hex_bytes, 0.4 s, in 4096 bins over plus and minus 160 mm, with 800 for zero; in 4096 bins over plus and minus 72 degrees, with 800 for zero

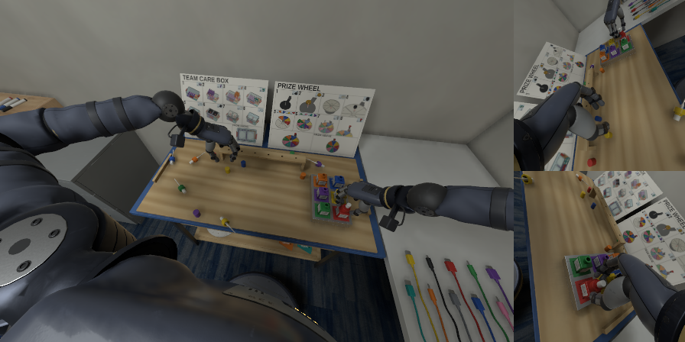R 301 529 252, 0 100 0, -59 0 81, 30, tips 15 25 124, 23 70 126, 6 69 125, -10 41 66, -21 39 60. L -110 432 386, 0 100 0, -98 0 -20, 34, tips 15 -23 124, 24 -71 125, 6 -72 126, -10 -41 66, -21 -39 59. Base. Head 23 53. Camera 625, 0 79 61, 100 0 0

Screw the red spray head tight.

7FD8167FE8078016F0B09800800800800800800800800800800800800800800800800800800800800800A64800800800800800800800800800800800800800800800800800800800800
